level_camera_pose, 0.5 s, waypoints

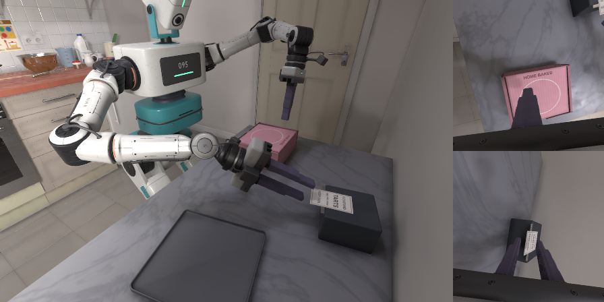R 183 352 424, 91 39 -15, 37 -92 -15, 36. L 210 299 764, -12 98 -18, -53 -21 -82, 0. Base. Camera 1242, 0 50 87, 100 1 0
R546588356591539485537408485036 L553575441488598482447479418000 B500500500

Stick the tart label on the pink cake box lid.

R551590354592535484533407486036 L552575441
